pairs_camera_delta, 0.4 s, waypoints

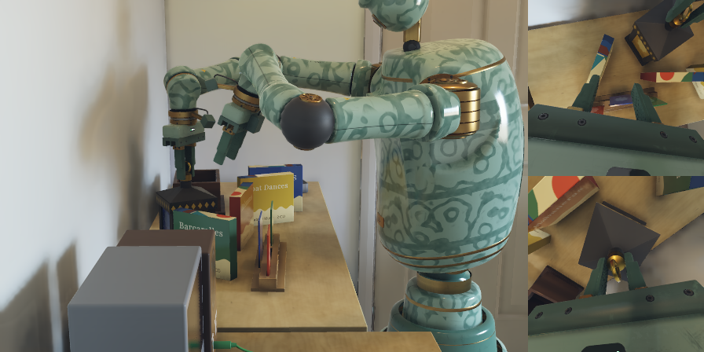R -187 -7 1705, 1 98 21, -48 20 -86, 27. L -81 -44 1530, -36 86 35, 40 -20 90, 51. Base. Camera 1310, 0 -98 -22

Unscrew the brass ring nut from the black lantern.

R: position x=+0 y=+0 z=+0 rotation rx=-1.0 ry=-53.5 rz=-11.5 grip=-3 | L: position x=+0 y=+0 z=+0
